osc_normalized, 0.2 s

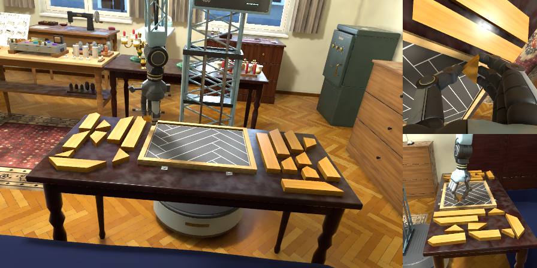R 458 -240 95, -13 -6 -99, -92 -35 14, 32, tips 0 -29 175, 30 25 178, 0 26 178, -30 26 178. Camera 1653 -26 612, -90 0 -43, -4 100 8

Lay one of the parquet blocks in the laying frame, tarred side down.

[-0.253, 0.212, -0.043, -0.015, 0.042, -0.261, 0.78, 0.000, 0.000, 0.000, 0.000, 0.000, 0.000, 0.000, 0.000, 0.000, 0.000, 0.000, 0.000]
